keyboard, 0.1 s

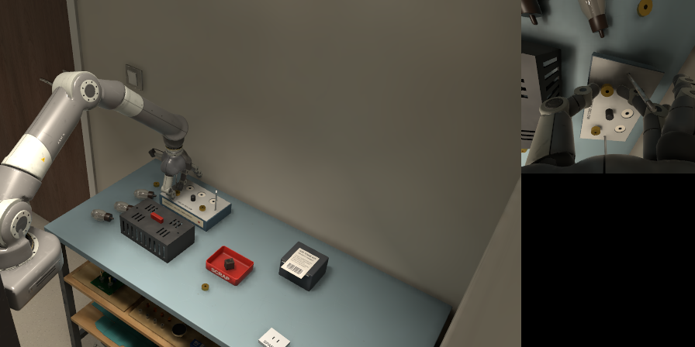R -197 1195 1529, 3 100 6, 43 -7 90, 29, tips 0 -27 176, 30 112 167, 0 25 178, -30 112 167. Base. Camera 1272, 5 58 81, 100 -9 0

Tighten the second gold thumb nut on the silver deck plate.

> d1 f1 q2
